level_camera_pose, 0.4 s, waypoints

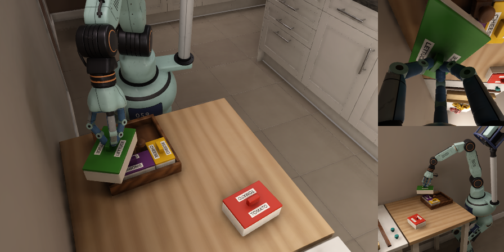R -198 570 558, 4 95 -32, 99 -8 -13, 7, tips 0 -22 146, 4 2 146, -6 3 145. Base. Camera 744, 0 68 73, 100 0 0
R451642390504595468599492487007t500500500i500500500m500500500 B500500500

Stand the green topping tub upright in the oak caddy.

R443645416517595474593493535009t500515493i481489485m518490487
